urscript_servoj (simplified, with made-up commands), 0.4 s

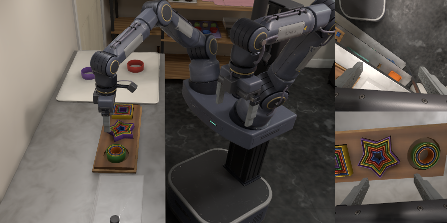R joints -22 57 -1 53 -19 77 58, 599 -26 104, 0 0 -100, 52 85 0, 88. L joints -16 0 -17 88 -20 92 -2, 372 328 291, 0 0 -100, 0 100 0, 110. Torso joints 438. Base. Camera 953 841 833, -46 -66 -60, -84 54 4
right: servoj([-0.3834, 1.0027, -0.0143, 0.9326, -0.3235, 1.3451, 1.0149])
right: rq_move(50)
left: servoj([-0.2771, -0.0058, -0.2946, 1.5394, -0.3518, 1.5998, -0.0293])
left: rq_move(0)
set_torso([0.438])
set_base([0.000, 0.000, 0.0000])

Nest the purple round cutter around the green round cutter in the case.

right: servoj([-0.2552, 0.8092, -0.0386, 1.1897, -0.3338, 1.2407, 0.8980])
set_base([0.000, 0.000, 0.0006])
